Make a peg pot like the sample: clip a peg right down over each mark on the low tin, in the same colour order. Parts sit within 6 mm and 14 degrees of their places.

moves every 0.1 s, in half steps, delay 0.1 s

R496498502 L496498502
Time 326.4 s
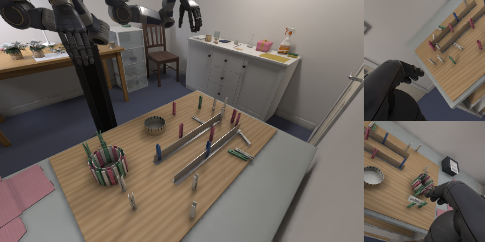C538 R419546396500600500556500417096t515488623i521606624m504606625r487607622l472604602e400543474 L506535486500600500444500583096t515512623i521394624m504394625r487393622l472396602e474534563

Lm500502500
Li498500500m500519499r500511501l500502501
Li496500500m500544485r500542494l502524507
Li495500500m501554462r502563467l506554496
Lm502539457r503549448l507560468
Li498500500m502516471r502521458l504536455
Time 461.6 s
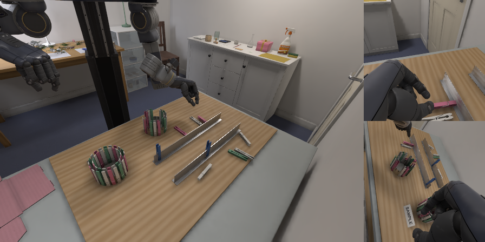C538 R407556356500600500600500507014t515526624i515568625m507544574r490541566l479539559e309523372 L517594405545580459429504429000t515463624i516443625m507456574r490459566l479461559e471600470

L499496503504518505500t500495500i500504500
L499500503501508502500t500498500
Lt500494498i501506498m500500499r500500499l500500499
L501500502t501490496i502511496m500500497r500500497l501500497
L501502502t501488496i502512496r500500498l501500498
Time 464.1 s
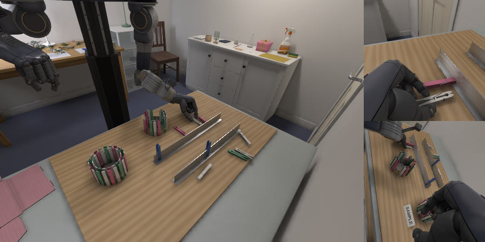C538 R407556356501600500600499507014t515526624i515568625m507544574r490541566l479539559e309523372 L517613402542578455424504435005t517468624i516441626m506456574r490460566l479461559e447600476

Lt498495500i501508499
Lt498498499i501505498
Lt498494498i501508497m500500498r500500499l500499499
Lt498490496i502512495m500500497r500500497l501500497
Lt498488496i502513495m500500497l501500497
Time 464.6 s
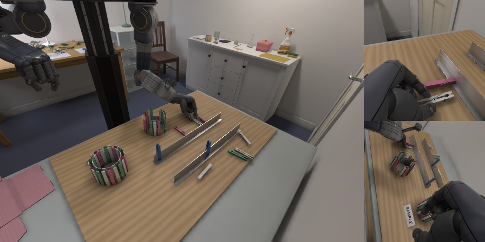C538 R407556355500600500600499507014t515526624i515568625m507544574r490541566l479539559e309523372 L517613402542578455424504435002t518467624i516444626m506456573r490460564l479461558e447600476

L501508502m500500497r500500497l501500497
Li502512496m500500497r500500497l501500498
Lm500500497r500500497l500500498
hold
L501506502m500500497r500500497l500500498
L501502502
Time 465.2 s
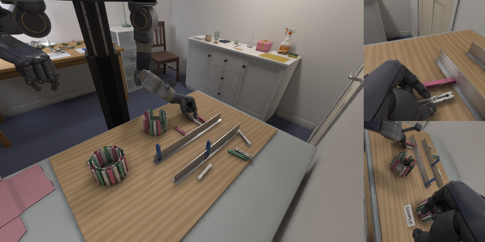C538 R407556356501600500600499507014t515526624i515568625m507544574r490541566l479539559e309523372 L517613402542578455424504435002t518467624i516445626m506456568r491460560l479461554e447600476

L501498502m500500497r499499498l500499498
L501492502
L501486502t499490497i502510496m500500497l500499499
L499484503t501493499i501507498m500499498r500498499l500499499
L501478502t502494499i501506498m500499500r500498500l500499500
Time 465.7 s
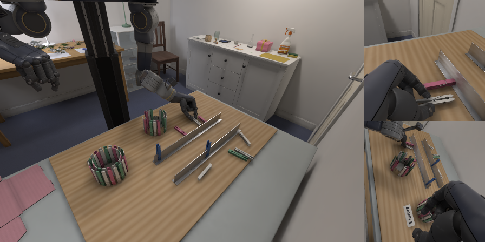C538 R407556355500600500600500507014t515526624i515568625m507544574r490541566l479539559e309523372 L517611402542579455424504435002t515467624i516444626m507456564r490459557l479460552e449600476

L501474502m500500502r500499501l500500501
L501464502i501506498m500501503r500500502l500500502
L501452502
L501450502503502501500
L500460500506506504500
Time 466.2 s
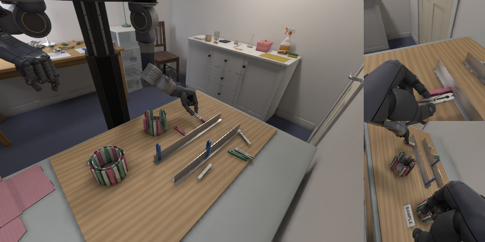C538 R407556356500600500600500507014t515526624i515568625m507544574r490541566l479539559e309523372 L517602402542579455424504435002t516467625i516444626m507456566r490458559l478459553e458601474

L501474497510510509500e572492480
L503486497516514513500
L504494494520518516500
L503498492522520517500
L503498492526522515500e523494466
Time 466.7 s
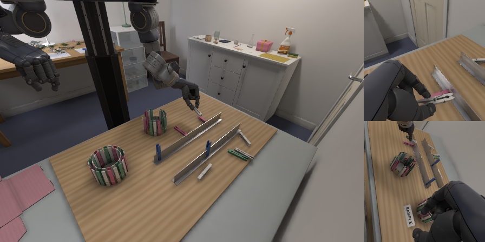C538 R407556356500600500600500507014t515526624i515568625m507544574r490541566l479539559e309523372 L517596401530587461417504444002t516467625i516444626m507456566r490458559l478459553e476599468

L502496490526522515500e486502456
L500498489525522513500e466504451
L501498491526522511500e461502449
L501500493528520510500e463498448
L501500491528520510500e470494450
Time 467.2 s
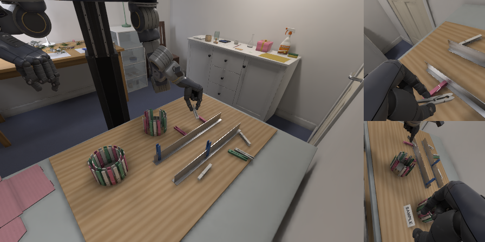C538 R407556356500600500600500507014t515526624i515568625m507544574r490541566l479539559e309523372 L516596398511597480407504464002t516467625i516444626m507456566r490458559l478459553e473598456

L501500491530522509500e473492453
L501500491529522507500e479490457
L500498489528522505500e484490461
L500498489529522503500e488490466
L499500492529522503500e492490471
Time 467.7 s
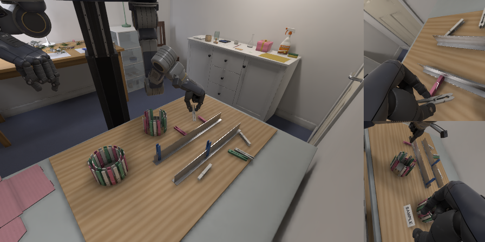C538 R407556356500600500600500507014t515526624i515568625m507544574r490541566l479539559e309523372 L516596396502599510401503487002t516467625i516444626m507456566r490458559l478459553e466596442

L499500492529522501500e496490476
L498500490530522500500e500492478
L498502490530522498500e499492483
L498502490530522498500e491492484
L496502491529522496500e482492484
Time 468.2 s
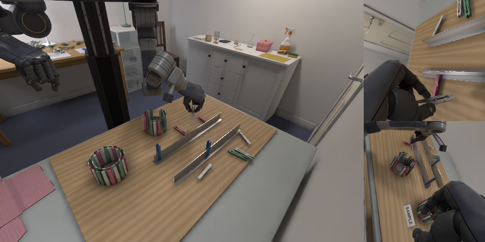C538 R407556356500600500600500507014t515526624i515568625m507544574r490541566l479539559e309523372 L515596394506593535400504507002t516467625i516444626m507456566r490458559l478459553e465594438

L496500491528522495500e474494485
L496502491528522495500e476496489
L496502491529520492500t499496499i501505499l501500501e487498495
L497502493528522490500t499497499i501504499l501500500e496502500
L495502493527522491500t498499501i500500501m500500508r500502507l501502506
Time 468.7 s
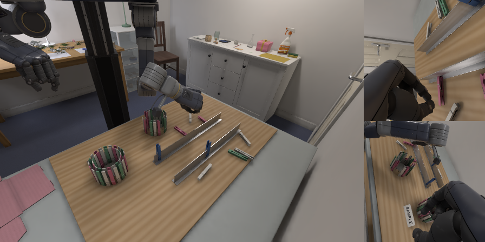C538 R407556356500600500600500507014t515526624i515568625m507544574r490541566l479539559e309523372 L515596391520579558404503528000t517462623i517449625m507456566r490458559l478459553e460593435

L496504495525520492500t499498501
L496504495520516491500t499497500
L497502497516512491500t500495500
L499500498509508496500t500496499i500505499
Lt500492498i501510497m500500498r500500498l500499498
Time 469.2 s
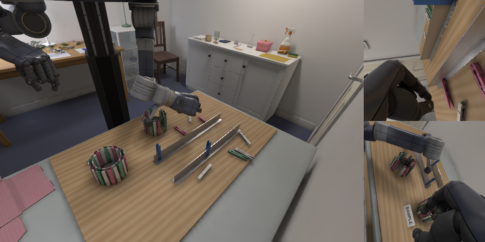C538 R407556356500600500600500507014t515526624i515568625m507544574r490541566l479539559e309523372 L514597390537563569411503545000t515461625i517448626m507456574r490460566l479461559e460594437

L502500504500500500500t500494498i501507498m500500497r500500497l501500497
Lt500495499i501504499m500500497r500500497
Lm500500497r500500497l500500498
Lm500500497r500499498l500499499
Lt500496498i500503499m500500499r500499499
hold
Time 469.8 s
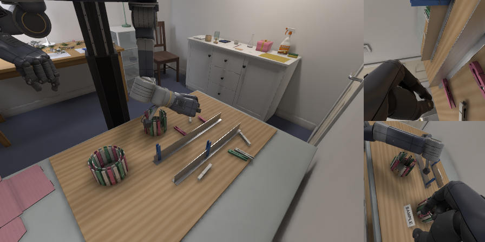C538 R407556355500600500600500507014t515526624i515568625m507544574r490541566l479539559e309523372 L514597389538562569411503546000t515460625i517449626m507456569r490460561l479460556e460594437

Lt500496498i500504498
L501498502i501504498
L501488502t500499499i500501500r500500501
L501474502t500507500i499492501m500501503r500500502l500500502
L500466504500504500500t500513500i499485500m500501504r500500504
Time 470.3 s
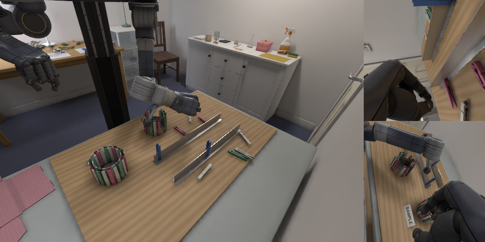C538 R407556355500600500600500507014t515526624i515568625m507544574r490541566l479539559e309523372 L514595389538562569411503546000t515461624i516448626m507456570r490459562l479460556e460594437

L499464507498510501500t500513500i498483500m500500504r500501503
L498474510496520502500t500508500i499490498r500500502l500500502
L498488512496526502500
L498496512497530503500
L497496512495534504500l500501501
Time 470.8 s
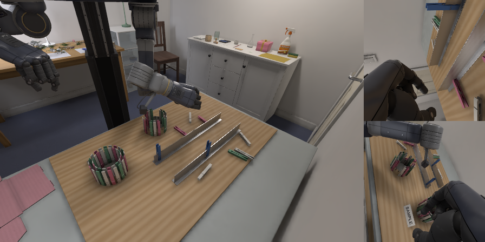C538 R407556356500600500600500507014t515526624i515568625m507544574r490541566l479539559e309523372 L514589391549564559422503563015t515474624i515433625m507456574r490460566l479460559e460596442

L497496514495536504500
L498496516495534504500
L498496516495534504500
L500494515495536504500
L499494513498536505500
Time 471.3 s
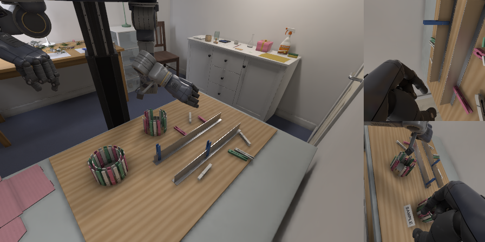C538 R407556356500600500600500507014t515526624i515568625m507544574r490541566l479539559e309523372 L514588393563568536448503585015t515474624i515433625m507456574r490460566l478461560e459600456

L499496513498534505500
L499496513498532505500t500499500
L499496513498530505500
L500498511497524503500
L499498509499516503500
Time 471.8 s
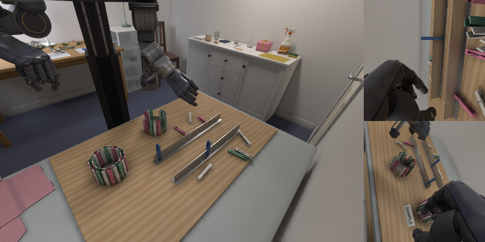C538 R407556356500600500600500507014t515526624i515568625m507544574r490541566l479539559e309523372 L514587395568572517473503596014t515474624i515433625m507456574r490460566l478461560e458601465

L501498506498508501500
hold
hold
hold
hold
Le493500494
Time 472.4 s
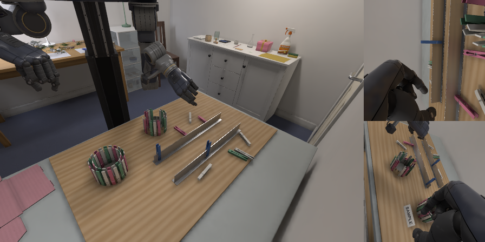C538 R407556356500600500600500507014t515526624i515568625m507544574r490541566l479539559e309523372 L514587396568572513478504597014t515474624i515433625m507456574r490460566l478461560e458601468

hold
Le489500494
hold
Le486498493
L502498504500500500500
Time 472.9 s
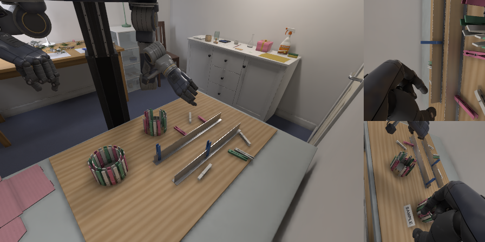C538 R407556356500600500600500507014t515526624i515568625m507544574r490541566l479539559e309523372 L514587396568572513478504597014t515474624i515433625m507456574r490460566l478461560e455601466

Le486498493
L502500504e481498491
Le479498492
Le478496490
Le475496487
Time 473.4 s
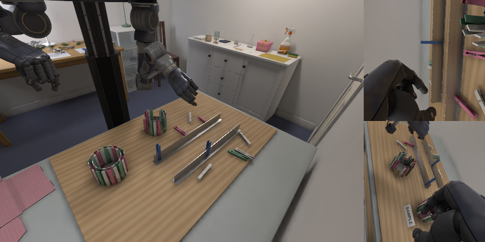C538 R407556356500600500600500507014t515526624i515568625m507544574r490541566l479539559e309523372 L514587396568572513478504597014t515474624i515433625m507456574r490460566l478461560e450601465

Le470494485
Le462492481
Le451486477
Le443482472
Le434476467
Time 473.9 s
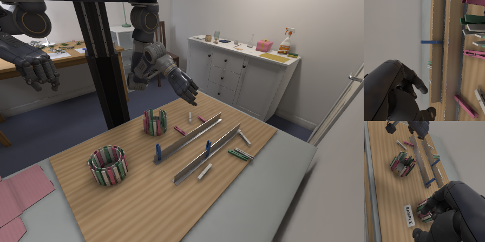C538 R407556356500600500600500507014t515526624i515568625m507544574r490541566l479539559e309523372 L514587396568572513478504597014t515474624i515433625m507456574r490460566l478461560e441599461

Le429468461
Le427460457
Le429452456
Le433446455
Le437440453
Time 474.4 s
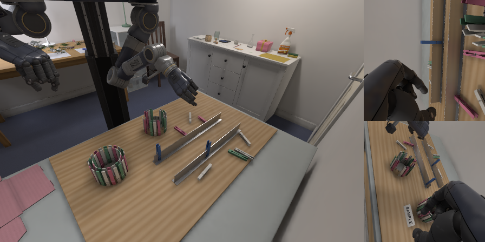C538 R407556355500600500600500507014t515526624i515568625m507544574r490541566l479539559e309523372 L514587396568572513478503597014t515474624i515433625m507456574r490460566l478461560e418587448

Le443434453
Le449430452
Le456428453
Le463424455
Le469422457
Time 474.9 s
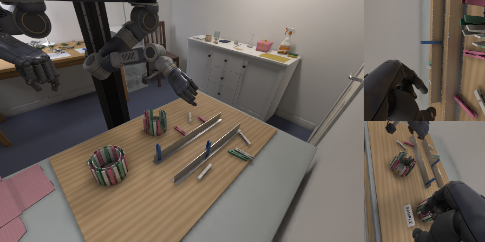C538 R407556355500600500600500507014t515526624i515568625m507544574r490541566l479539559e309523372 L514587396568572513478503597014t515474624i515433625m507456574r490460566l478461560e407571438

Le477426462
hold
hold
L509456496e508468468
L519412490e517440438
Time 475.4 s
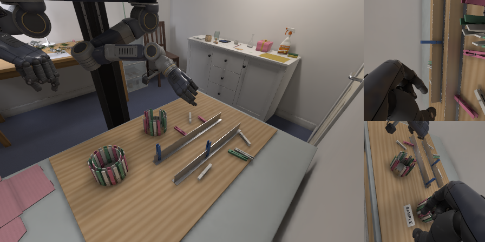C538 R407556356500600500600500507014t515526624i515568625m507544574r490541566l479539559e309523372 L514583395568572513478504598014t515474624i515433625m507456574r490460566l478461560e402555428

L524398490e524430433
L523406492
L514442498
L505480502
hold
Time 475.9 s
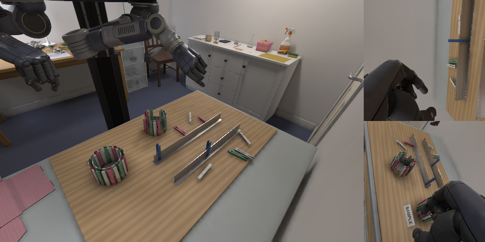C538 R407556355500600500600500507014t515526624i515568625m507544574r490541566l479539559e309523372 L519564393568572513478503597014t515474624i515433625m507456574r490460566l478461560e407542417

hold
hold
hold
L502500504
L504500505
hold
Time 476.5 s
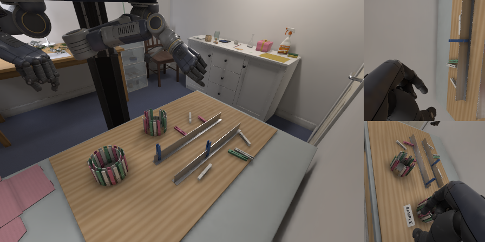C538 R407556355500600500600500507014t515526624i515568625m507544574r490541566l479539559e309523372 L519564393568572513478504597014t515474624i515433625m507456574r490460566l478461560e407543417

hold
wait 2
L503496501498500501500
L505490496496500500500
L509482490491502499500e511508491
L513474486488502498500e521516487
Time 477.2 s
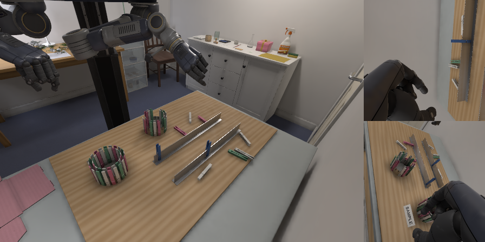C538 R407556355500600500600500507014t515526624i515568625m507544574r490541566l479539559e309523372 L519563392568572511478506597014t515474624i515433625m507456574r490460566l478461560e407542416

L516466482486502497500e526520485
L517458480481504495500e528520484
L518450475480508493500e535524481
L518442471480510493500e543528478
L515436468479512492500e550532479
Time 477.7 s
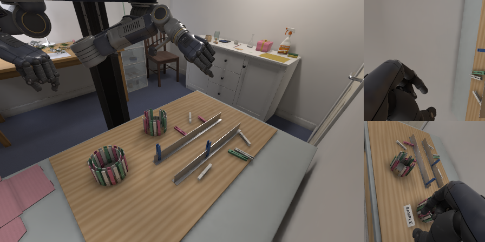C538 R407556356500600500600499507014t515526624i515568625m507544574r490541566l479539559e309523372 L524551384571570496483522596014t515474624i515433625m507456574r490460566l478461560e415548412

L510432467480516489500e555536481
L502430464482520488500e562538482
L495432463484524487500e567538485
L486438462489528485500e571540489
L477448462496532484500e578542495
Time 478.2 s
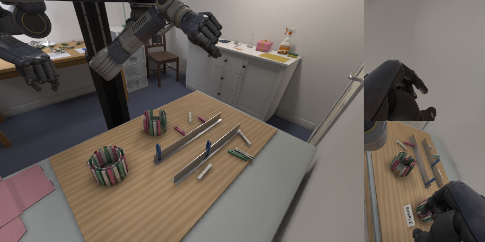C538 R407556355500600500600500507014t515526624i515568625m507544574r490541566l479539559e309523372 L524532373575560472504538592014t515474624i515433625m507456574r490460566l478461560e430557406

L467462462500536485500e581544502
L456480462508540483500e585544510
L448502465518542486500e585544516
L443528474525542487500e586544524
L443550483532544489500e583542532
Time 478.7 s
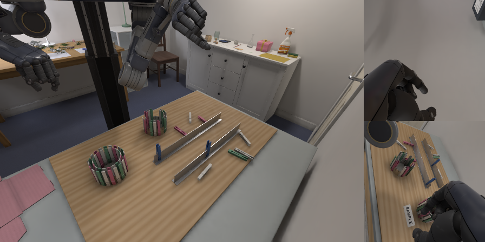C538 R407556355501600500600499507014t515526624i515568625m507544574r490541566l479539559e309523372 L512527361569553451542527587014t515474624i515433625m507456574r490460566l478461560e453568407

L447562492537544489500e583536537
L458552498533544486500e585524536
L474526500524542479500e589508530
L490496496512540473500e593492526
L500480496506538469500e596482527
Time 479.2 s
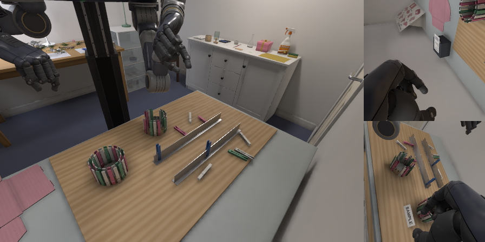C538 R407556356500600500600499507014t515526624i515568625m507544574r490541566l479539559e309523372 L500538358557558442574493567014t515474624i515433625m507456574r490460566l478461560e476577416

L506480498505536470500e594476532
L509492505508536473500e591476542
L510508513512534477500e586476550
L513522521516532482500e582474561
L514532529521530487500e574474566
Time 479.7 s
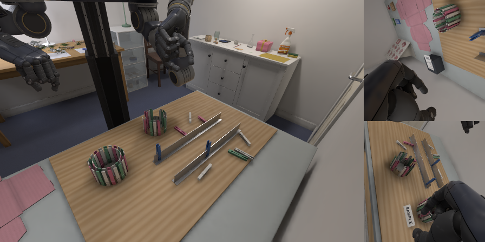C538 R407556356500600500600500507014t515526624i515568625m507544574r490541566l479539559e309523372 L502537359549550429587467537014t515474624i515433625m507456574r490460566l478461560e501571427

L517540536523528492500e568476573
L518546542523524497500e560476575
L521550550523522503500e551476578
L522550556525518509500e542476580
L521548560524514511500e536474580
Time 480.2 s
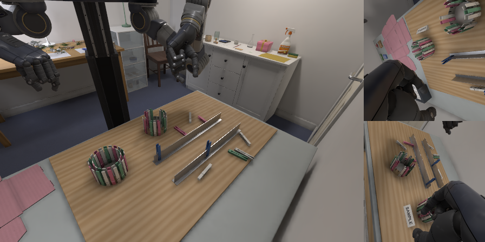C538 R407556356500600500600500507014t515526624i515568625m507544574r490541566l479539559e309523372 L506551370535564431591459508014t515474624i515433625m507456574r490460566l478461560e519564447

L520548563523512514500e527476580
L518544564523510518500e522474578
L515540565519506520500e514476574
L514536564518504521500e508480570
L512530560516502522500e505480563
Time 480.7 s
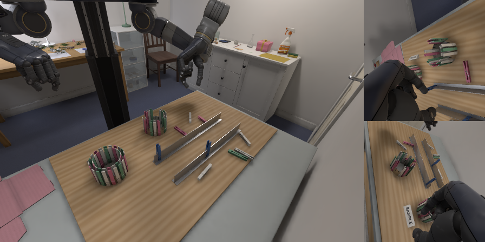C538 R407556356500600500600500507014t515526624i515568625m507544574r490541566l479539559e309523372 L511564387517581444596474492014t515474624i515433625m507456574r490460566l478461560e526558470

L511526556514498522500e502480556
L507522551511498521500e498482553
L504516546510496518500e496484547
L505514542507496517500e496486541
L502512536506496515500e495488535
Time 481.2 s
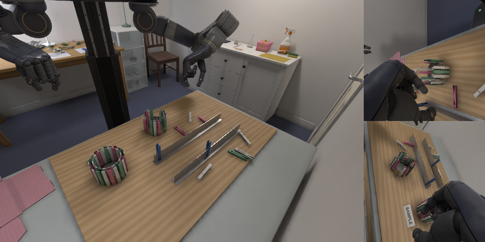C538 R407556356500600500600500507014t515526624i515568625m507544574r490541566l479539559e309523372 L513571402502588453599494492014t515474624i515433625m507456574r490460566l478461560e526553486

L502508530505496513500e495490528
L500504522502496510500e495492519
L500502515501498508500e497494514
L500502511
hold
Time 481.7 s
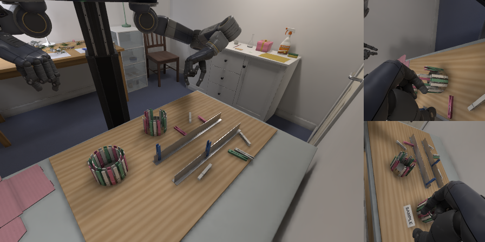C538 R407556356500600500600500507014t515526624i515568625m507544574r490541566l479539559e309523372 L513573408494590456600504495014t515474624i515433625m507456574r490460566l478461560e524551494

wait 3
L496498502
hold
L496498502
hold
hold
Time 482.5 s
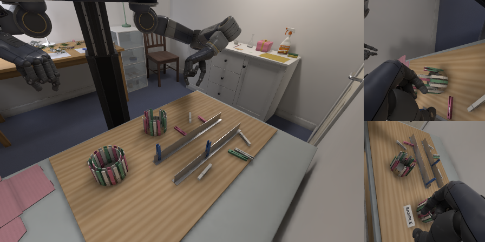C538 R407556356500600500600500507014t515526624i515568625m507544574r490541566l479539559e309523372 L513573408494590456600504495014t515474624i515433625m507456574r490460566l478461560e524551494

hold
L501502502503498501500
L501516502
L498534501500500500500
L498556501e487526505
L499574503e483530507
L499580503
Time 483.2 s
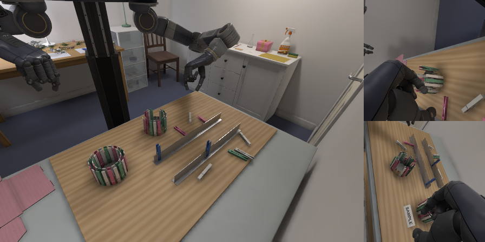C538 R407556356500600500600500507014t515526624i515568625m507544574r490541566l479539559e309523372 L513580408494590457600505496014t515474624i515433625m507456574r490460566l478461560e523555495

L499578503
L498564501
L496544502
L499522503
hold
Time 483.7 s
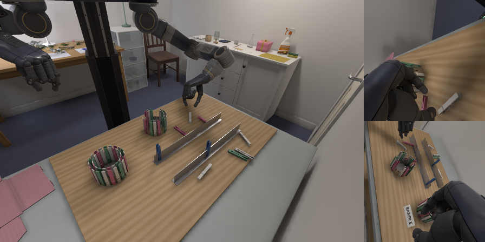C538 R407556356500600500600500507014t515526624i515568625m507544574r490541566l479539559e309523372 L513600408493590457600505495014t515474624i515433625m507456574r490460566l478461560e517564496

hold
hold
hold
L498528501e497504499
L497554499e489516500
L498554501e488520498
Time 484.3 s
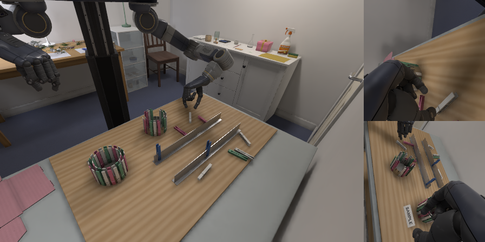C538 R407556356500600500600500507014t515526624i515568625m507544574r490541566l479539559e309523372 L513603408494590457600505496014t515474624i515433625m507456574r490460566l478461560e517565496

L501540502e490514498
L499526503e493510499
L498514501e497506499
L498506501e499502498
hold
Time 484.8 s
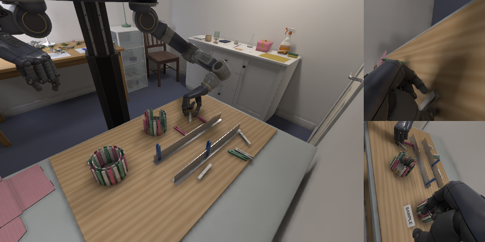C538 R407556356500600500600500507014t515526624i515568625m507544574r490541566l479539559e309523372 L513612408494590457600505496014t514473624i515433625m507456574r490460566l478461560e515568495

L499504498500500500500t502501501
Lt502498501i500502501
Lt501497501i500503501
Lt501496500i500504500
Lt501495500i500507500
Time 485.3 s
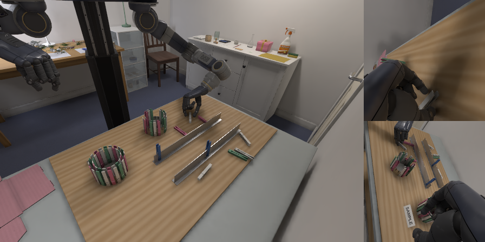C538 R407556356500600500600500507014t515526624i515568625m507544574r490541566l479539559e309523372 L513612408495590456600504496011t514471625i515435626m507456574r490460566l478461560e515568495

Lt502495500i501506500
Lt502495500i501506500
L496504502t502494500i501508500
Lt502494499i501508499
Lt502494500i501508499
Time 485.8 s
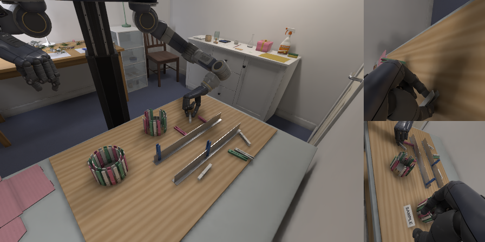C538 R407556356500600500600500507014t515526624i515568625m507544574r490541566l479539559e309523372 L513612408494590456600504496003t513466625i516442627m507456574r490460566l478461560e515568495

Lt502497499
Lt502493498i502510497m500500498r500500499l501500499
Lt502491497i502512496m500500497r500500497l501500497
Lm500500497
Li502512496m500500497r500500497l501500497
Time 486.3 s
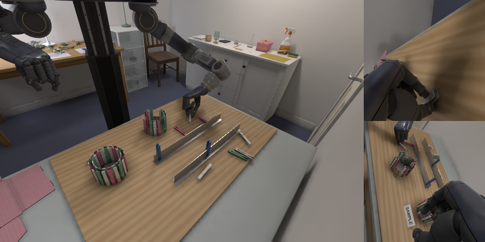C538 R407556356500600500600500507014t515526624i515568625m507544574r490541566l479539559e309523372 L513612408494590456600505496000t514464624i516445627m507456572r490460564l479461559e514568495

Lm500500497r500500497l501500497
hold
Lm500500497r500500497l500500498
hold
L501502502m500500497r499499498l500499498
L501498502
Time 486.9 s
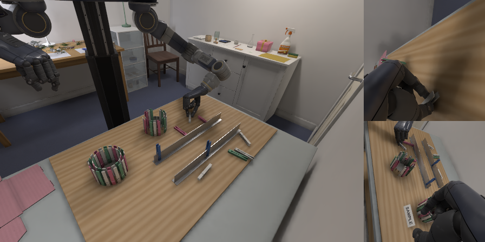C538 R407556356500600500600500507014t515526624i515568625m507544574r490541566l479539559e309523372 L513612408494590456600505496000t514464624i516445626m507456567r491460559l479461554e514568495

L501494502m500499497r499499498
L500488500t502492498i501510497r500499499l500499499
L498484501t502495499i501507498m500499500l500499500
L498480501m500501502r500499501l500500501
L499474503t502493498m500501503r500500502l500500502
